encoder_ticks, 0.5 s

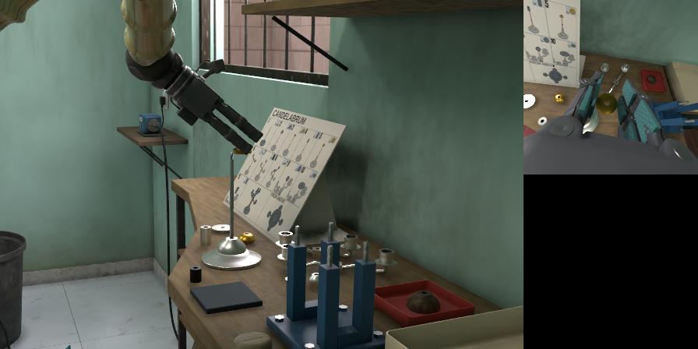R joints 133 20 57 116 -110 -72 -70, 761 5 1083, 75 -17 -64, -22 -98 0, 34. Torso joints 561. Camera 282 -1122 1259, 41 89 -20, 91 -41 1
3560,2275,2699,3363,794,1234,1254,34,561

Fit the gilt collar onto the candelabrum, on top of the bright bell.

3559,2217,2722,3323,825,1220,1262,29,561
